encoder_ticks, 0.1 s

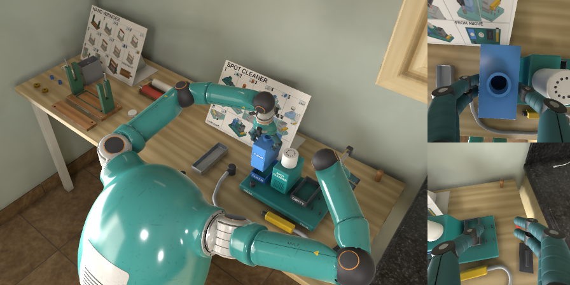R joints 75 112 -32 129 -96 69 -32, 491 -364 251, 64 -8 -77, -12 -99 0, 51, tips 0 -35 145, 12 34 146, -12 34 146. L joints 120 29 -67 82 -96 99 -12, 530 -55 185, 24 2 -97, 1 -100 -2, 52, tips 0 34 145, 12 -35 146, -12 -35 146. Torso joints 413. Base. Camera -437 -585 1219, 56 45 -69, 63 -78 0
2896,3325,1683,3511,960,2836,1679,51,0,-35,145,12,34,146,-12,34,146,3409,2381,1290,2983,954,3170,1914,52,0,34,145,12,-35,146,-12,-35,146,413,0,0,2048

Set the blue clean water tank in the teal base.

2896,3326,1683,3512,960,2835,1679,52,0,-35,146,12,34,146,-12,34,146,3409,2361,1285,2969,945,3158,1912,37,0,6,136,12,-12,140,-12,-12,141,413,0,0,2048
